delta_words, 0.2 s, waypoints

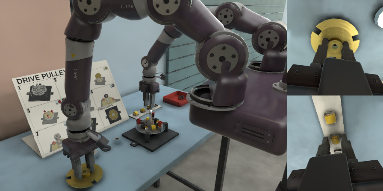R 29 473 1085, 0 100 0, -73 0 68, 29. L -183 476 579, 1 100 0, 68 0 73, 34. Base. Camera 1344, 0 36 93, 100 0 0

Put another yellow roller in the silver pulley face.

R right 1 down 6 tipaway 0 L up 1 close 33 B500500500
